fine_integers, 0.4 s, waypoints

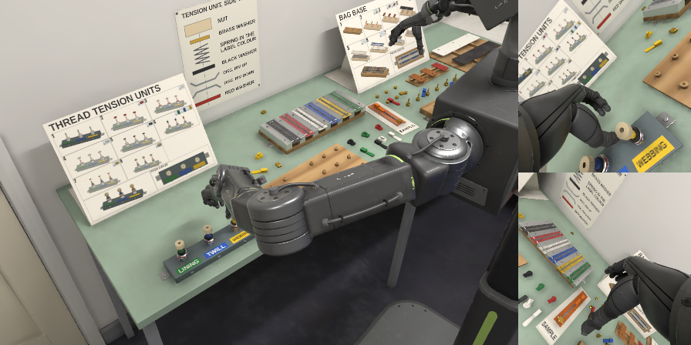R 441 -357 291, 0 0 -100, 100 0 0, 81, tips 13 -10 103, 18 89 104, 3 90 105, -11 90 102, -24 88 86. L 519 353 85, 0 0 -100, -97 24 0, 35, tips 11 -13 104, 20 -60 105, 6 -61 106, -8 -34 55, -18 -33 50. Base. Camera -156 873 933, 54 -53 -65, -72 -69 -4
44118,-35716,29145,-22200,-22206,6,8060,1255,-1037,10329,1775,8900,10427,331,8963,10528,-1054,8991,10218,-2367,8785,8576,51939,35302,8481,19355,-24742,-8,3527,1112,-1279,10445,1976,-6025,10534,566,-6107,10571,-833,-3386,5544,-1801,-3286,4991,0,0,0

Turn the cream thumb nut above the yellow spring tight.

44162,-35847,29101,-22202,-22203,2,8060,1252,-1034,10329,1776,8898,10428,330,8961,10529,-1056,8989,10218,-2368,8783,8577,51742,32711,8474,20218,-24059,-68,2955,1191,-1819,10464,1974,-5974,10532,564,-6114,10568,-836,-3394,5500,-1764,-3305,4938,21,15,-3
